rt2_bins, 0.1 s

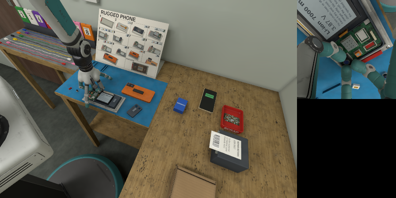R 424 188 18, 0 0 -100, -35 94 0, 15, tips 0 -15 133, 103 -34 137, 9 13 133, -9 12 133, -104 -34 136. Base. Camera 235 -355 604, 47 40 -79, 69 -72 4

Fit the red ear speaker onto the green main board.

0 128 128 128 128 128 128 227 128 128 128 129 128 127 128 128 128 128 128 128 127 128 127 128 128 128
